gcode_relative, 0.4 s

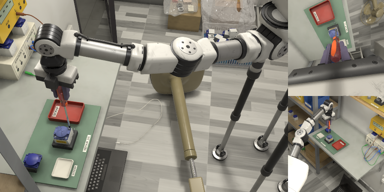R 941 -13 260, 5 -2 -100, -85 53 -5, 22. Base. Camera 883 662 1066, -18 -59 -79, -96 29 0

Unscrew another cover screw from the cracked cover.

G91 G1 X0.4 Y-0.5 Z0.3 A2.2 B-0.1 C-46.2 S0.0
